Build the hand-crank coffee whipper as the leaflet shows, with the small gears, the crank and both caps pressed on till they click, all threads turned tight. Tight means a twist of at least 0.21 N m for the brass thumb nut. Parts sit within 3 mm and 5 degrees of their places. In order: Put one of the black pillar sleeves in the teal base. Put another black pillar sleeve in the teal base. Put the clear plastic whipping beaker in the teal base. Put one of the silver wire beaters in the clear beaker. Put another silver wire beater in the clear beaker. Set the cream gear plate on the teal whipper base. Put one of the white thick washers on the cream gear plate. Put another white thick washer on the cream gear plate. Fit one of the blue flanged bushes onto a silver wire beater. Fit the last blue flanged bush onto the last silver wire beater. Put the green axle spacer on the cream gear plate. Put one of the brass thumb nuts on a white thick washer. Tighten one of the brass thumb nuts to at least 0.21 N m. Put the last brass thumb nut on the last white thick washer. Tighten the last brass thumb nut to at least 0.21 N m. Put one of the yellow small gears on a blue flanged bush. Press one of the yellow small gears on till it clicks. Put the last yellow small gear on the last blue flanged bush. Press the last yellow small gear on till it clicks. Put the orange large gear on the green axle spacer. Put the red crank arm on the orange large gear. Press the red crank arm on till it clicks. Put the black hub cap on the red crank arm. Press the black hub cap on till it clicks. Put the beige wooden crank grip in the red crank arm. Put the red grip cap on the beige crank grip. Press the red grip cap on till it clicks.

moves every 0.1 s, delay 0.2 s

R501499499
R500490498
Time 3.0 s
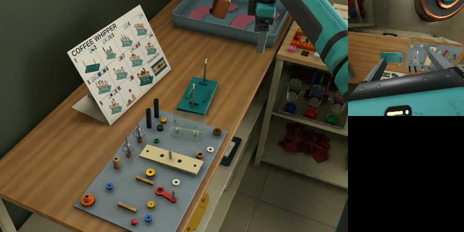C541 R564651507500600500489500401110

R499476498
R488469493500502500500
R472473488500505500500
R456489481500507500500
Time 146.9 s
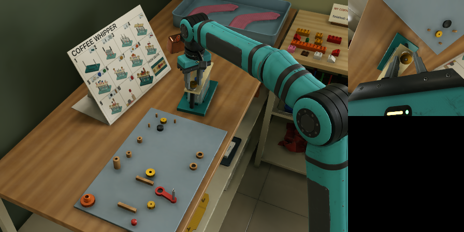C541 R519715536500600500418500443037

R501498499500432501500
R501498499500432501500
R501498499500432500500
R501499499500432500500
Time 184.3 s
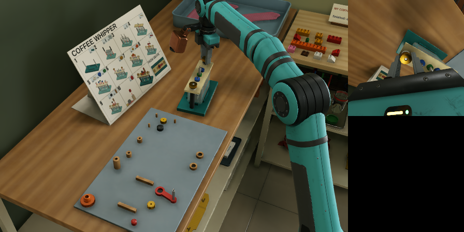C541 R533714576500600500536500407029

R501499499500564500500
R501499499500565500500
R500499499500564500500
R500499498500565500500
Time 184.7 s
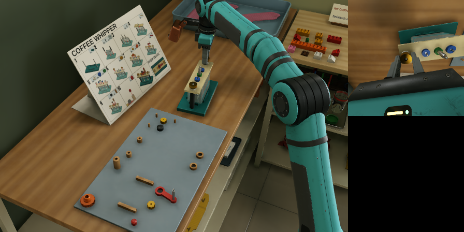C541 R533714577500600500466500406029

R500498498500564500500
R500498498500564500500
R500498498500564500500
R500498498500565500500
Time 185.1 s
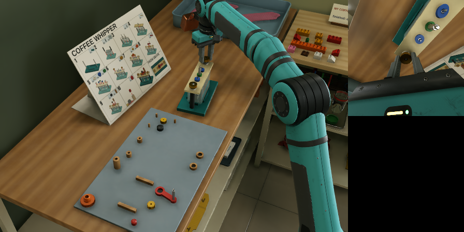C541 R533714577500600500409500458029

R500498498500565500500
R500498498500565500500
R500498498500564500500
R499498498500564500500
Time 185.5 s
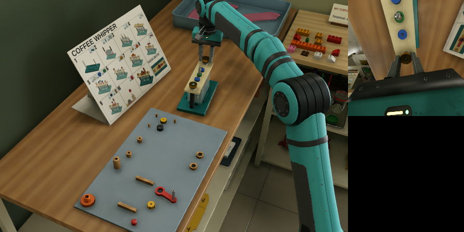C541 R533714577500600500406500535029

R499498498500564500500
R499498498500565500500
R499498499500565500500
R499498499500565500500
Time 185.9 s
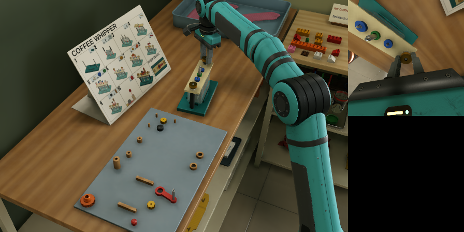C541 R533715577500600500459500591029

R499498499500564501500
R499498499500564501500
R499498499500561501500
R499498499500543500500
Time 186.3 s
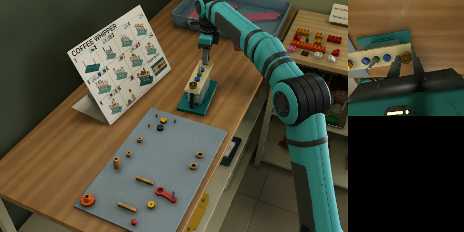C541 R533715576500600500536500593029

hold
hold
hold
hold
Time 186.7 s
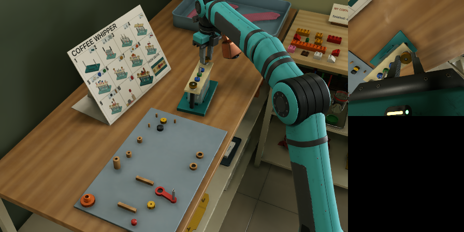C541 R533715576501600500575500567029

R499498499501492501510
R500498499501482501508
R501498499500463500500
R502498499500447500500
R501498499500436500500
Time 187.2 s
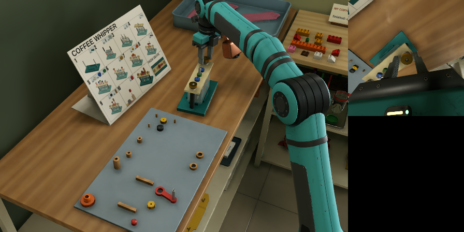C541 R532715576500600500569500572037

R501498499500432500500
R501498499501432500500
R501499499501432500500
R501499499500432500500
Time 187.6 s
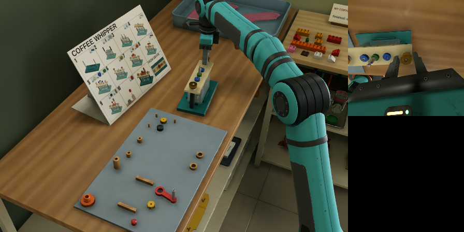C541 R533714576500600500506500600037

R501498499500431500500
R501498499500431500500
R501498499500432501500
R501498499500432501500
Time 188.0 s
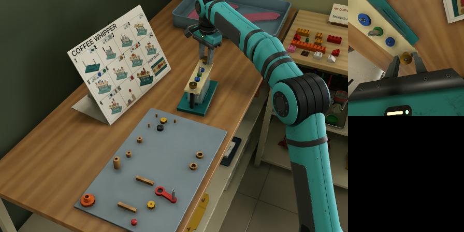C541 R533715576500600500430501572037

R501498499500432501500
R501499499501432501500
R501499499501432501500
R501498499500432500500
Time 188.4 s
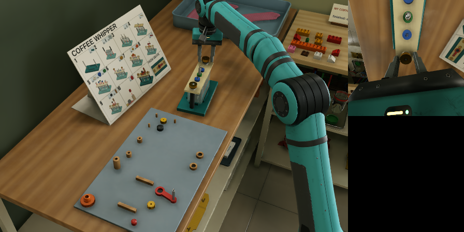C541 R533715577500600499400500496037

R501498499500432500500
R500498499500432500500
R501498499500432501500
R501498499500432500500
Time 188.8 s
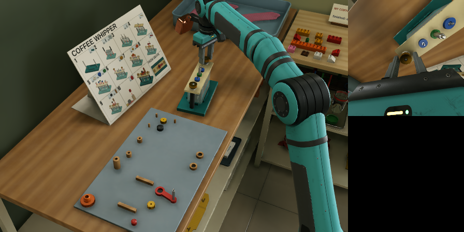C541 R533715576500600500436500423037

R501498499500432500500
R501499499500432500500
R501498499499432500500
R501498499499432500500
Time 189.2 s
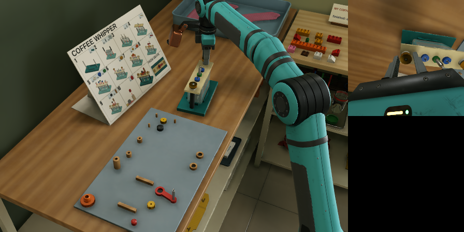C541 R533715576500600500513500401037

R501498499500432500500
R501499499500432500500
R501498499500435500500
R500498499500455500500
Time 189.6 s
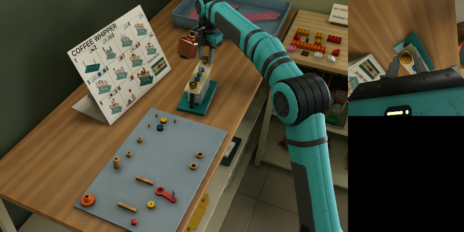C541 R533715577500600500582500443037

R500498499500477500500
hold
hold
hold
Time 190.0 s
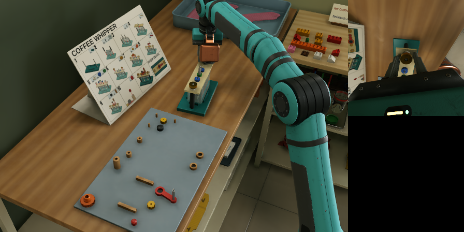C541 R533715577500600500600500500037

R501499499500500500485
hold
hold
hold
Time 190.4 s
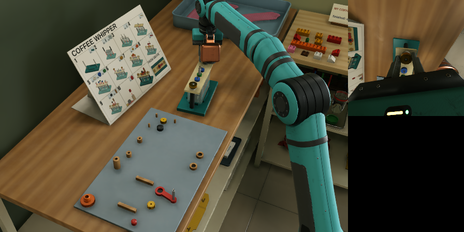C541 R533715577500600500600500501029

R501499499500502500500
R501499499500508500490
R500499499500518500500
R500499498500536500500
R500499498500553500500
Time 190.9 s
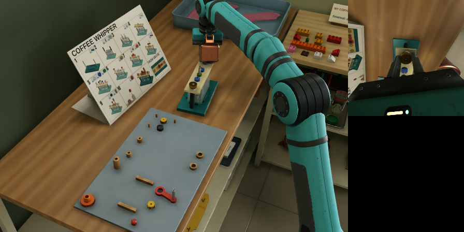C541 R533715577500600500600500496029

R500499498500564500500
R500499499500568500500
R500499499500568500500
R500499499500569500500
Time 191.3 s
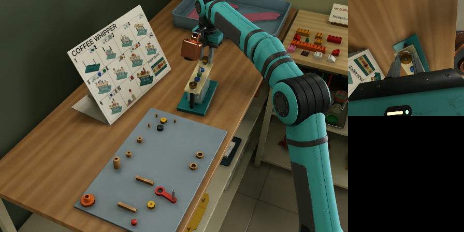C541 R533715577500600500578500438029

R500499499500569500500
R500499498500569500500
R500499498500568500500
R500499498500568500500
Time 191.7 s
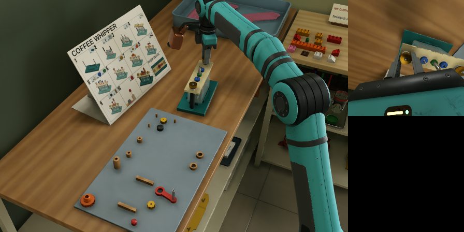C541 R533715577500600500507500400029

R500499498500568500500
R500499498500569500500
R500499499500569500500
R500499499500569500500
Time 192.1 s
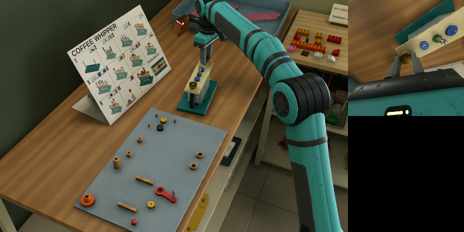C541 R533715577500600500431500428029

R500499499500568500500
R500499498500568500500
R500499498500569500500
R500499498500569500500
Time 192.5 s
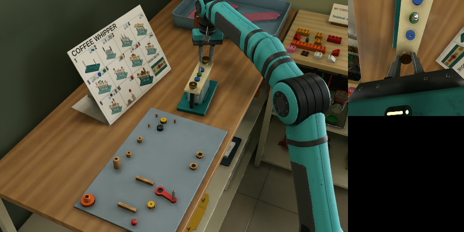C541 R533715577500600500400500503029

R500499498500569500500
R500499498500568500500
R500498498500568500500
R500498498500569500500
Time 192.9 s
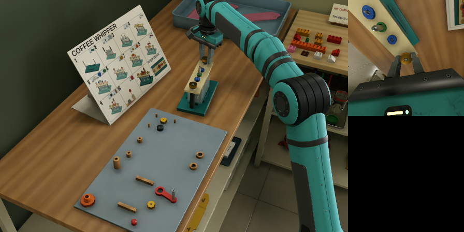C541 R533715577500600500435500576029

R500498499500569500500
R500498499500569500500
R500498499500568500500
R500498498500565500500
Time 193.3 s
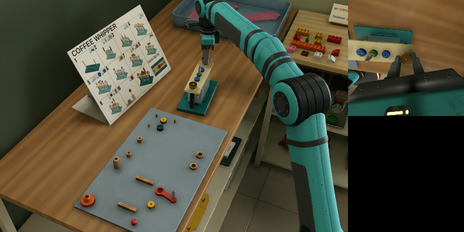C541 R533715577500600500513500599029

R500498498500545501500
R500498498500523501500
hold
hold
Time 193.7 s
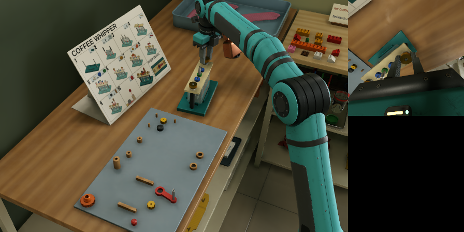C541 R533715577500600500573500569029

hold
R500498499500493500510
R501499499500482500509
R501499499500463500500
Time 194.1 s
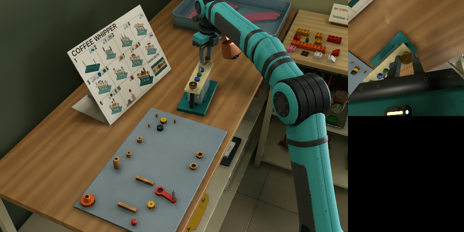C541 R533715577500600500574500567031

R502499499500447500500
R501498499500436500500
R501498499500433500500
R501498499500432500500
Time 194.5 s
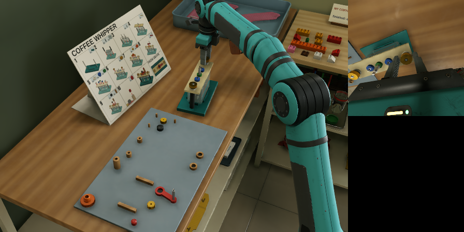C541 R533715576500600500536500593038

R501498499500432500500
R501498499500432500500
R500498499500432500500
R500499499500432501500
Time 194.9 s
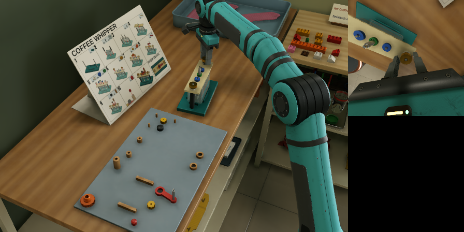C541 R533715577500600500456500590038

R501499499500432501500
R501499499500432501500
R501498499501431501500
R501498498501431501500
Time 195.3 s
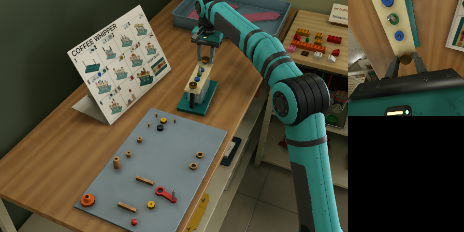C541 R533715577500600499404500527038

R501498498501432500500
R501498499500432500500
R501498499500432500500
R501498499500432500500
